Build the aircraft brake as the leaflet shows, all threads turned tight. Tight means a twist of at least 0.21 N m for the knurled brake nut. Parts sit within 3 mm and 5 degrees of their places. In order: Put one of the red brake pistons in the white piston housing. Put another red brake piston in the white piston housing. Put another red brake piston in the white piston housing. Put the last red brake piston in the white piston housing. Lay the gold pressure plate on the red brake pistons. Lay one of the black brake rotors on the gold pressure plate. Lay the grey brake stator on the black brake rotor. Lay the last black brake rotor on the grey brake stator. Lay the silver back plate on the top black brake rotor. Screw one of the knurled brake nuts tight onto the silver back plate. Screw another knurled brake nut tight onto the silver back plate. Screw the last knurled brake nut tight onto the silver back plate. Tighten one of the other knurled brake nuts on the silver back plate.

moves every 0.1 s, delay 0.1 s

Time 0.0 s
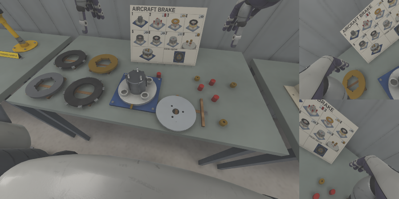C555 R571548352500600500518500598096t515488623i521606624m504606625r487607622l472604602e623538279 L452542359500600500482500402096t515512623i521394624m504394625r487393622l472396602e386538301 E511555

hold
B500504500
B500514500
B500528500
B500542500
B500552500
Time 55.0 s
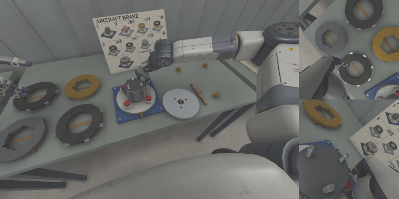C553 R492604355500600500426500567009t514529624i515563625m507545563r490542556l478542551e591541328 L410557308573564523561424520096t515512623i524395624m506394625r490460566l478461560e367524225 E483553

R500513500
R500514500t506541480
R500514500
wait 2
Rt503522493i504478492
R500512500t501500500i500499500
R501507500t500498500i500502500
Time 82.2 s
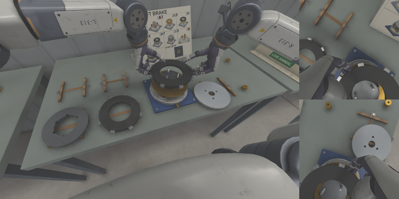C553 R545577351426566514567573511069t515504625i523589625m506589625r490540566l478539560e627548295 L507577351574566511567427487070t515496624i524411626m506410625r490460566l479461560e424520292 E483553

Li499509500
R490501498 Lm500520498
R491503497501498504500 L513501497501502497500
R492507497501498505500i498484500 L513505496
R491512498 L513511496i499508500
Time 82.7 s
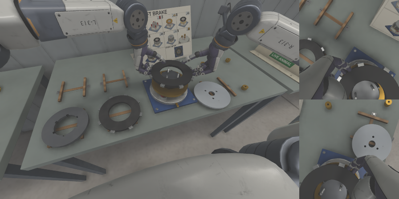C553 R545578351426565514567574511070t515504625i524590626m506589625r490540566l478539560e628548295 L507578351574567511567427487070t515496624i524412625m506411625r490460566l479461560e424520292 E483553

R491517499 L512516497
R490520499 L512520498
R490520499 L512519498
R490519498 L512518498
R490515498m500489500 L512515498
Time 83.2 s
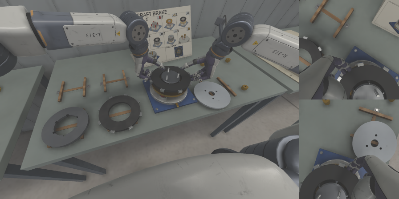C553 R545586351425565514566574512070t515504625i524590626m506589625r490540566l478539560e629549293 L508586351574567511568428486070t515496624i524412625m506411625r490460566l479461560e424524293 E483553

R490513499 L512512498i499507500
R490509499 L512509498
R490505499i498483500
Ri498484499 Lm500519498
hold
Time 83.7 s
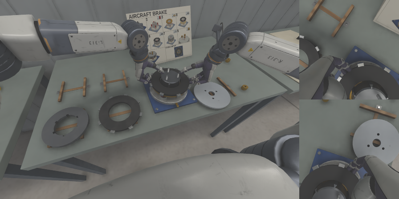C553 R545591351425565514566574512070t515504625i524589626m506589625r490540566l478539560e629550292 L507591351574567511568428486069t515496624i523412625m506411625r490460566l479461560e424526294 E483553

L512500498500501496500i500506501m500518499
Rm500491500 Li500505501
hold
Lm500518499
R495501499i499486500m501492500 L508501498i499505500m500518499
R501501498 L503501498
R509500498 L497500499m500517499
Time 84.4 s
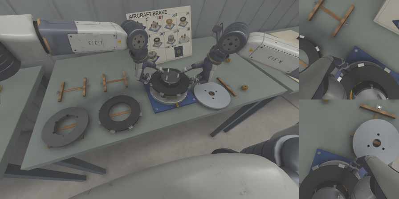C553 R546591351425564514566574512068t515504625i523587625m506587625r490540566l478539560e630550292 L507591351574566511567427486068t515496624i524413626m506413625r490460566l479461560e424526294 E483553

R515496498i499489500m500495500 L491497500i500502500
R516485498500499502500i499493500m500498500 L485494497500500498500i500499500m500511498
R513472499500498501500i500504501m500506500 L479493494500498499500i501496500m500505499
R504458499499497500500i501511500m500508500 L473493489499496499500i500495500m500495500
R495450499499495500500i501512500 L469496485498495499500m500486501e472490484
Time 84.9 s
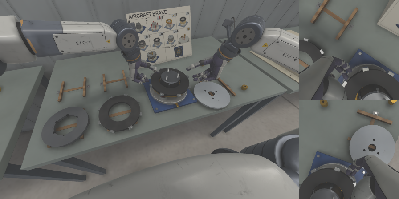C553 R551584350423562512563576514062t515504625i523578626m507584625r490540566l478539560e632550286 L500589349576564512566426487061t515496624i524414626m506426624r490460566l479461560e417526292 E483553

R478456496498493500500 L465498480498493499500i500498500m500486501e468489480
R462470491498491500500i500504500e482486531 L461500476498491500500
R449485488498490499500i500502500e477486537 L458502472498490500500m500496500
R444494487498490499500 L457503472498491499500
R441499486498489499500 L457503472498491499500
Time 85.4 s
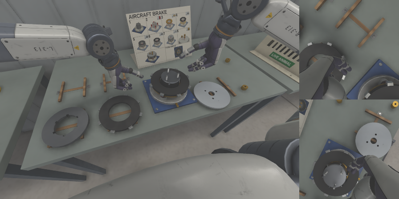C553 R536568346422563500562576520070t515504625i523589626m507589625r490540566l478539560e625545298 L482589338574564520566425498070t515496624i524411626m506411625r490460566l479461560e401522281 E483553

R442500486498490499500 L458502473498490499500
R442500485498490499500 L459502472497490500500
R443500485498490500500 L459503472497491500500
R442500486498489500500 L458503472498491500500e469502461
R442501486498490499500 L458503473498490499500e471503458
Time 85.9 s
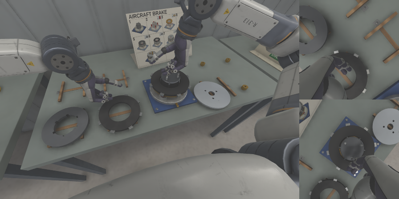C553 R508568338425564484559576528070t515504625i523589626m507589625r490540566l478539560e607541317 L462590325571564530564424511070t515496624i524411626m506411625r490460566l479461560e384522264 E483553

R442501486498490499500e449489528 L458502473498490499500e473507457
R441500485498490499500e447490525 L458502472498490499500e474510454
R441499486498490500500e444491521 L458502472498491499500e476512452
R442500485498490500500e442495518 L459502472498491499500
R442500486498490500500e442496514 L458503472497490499500
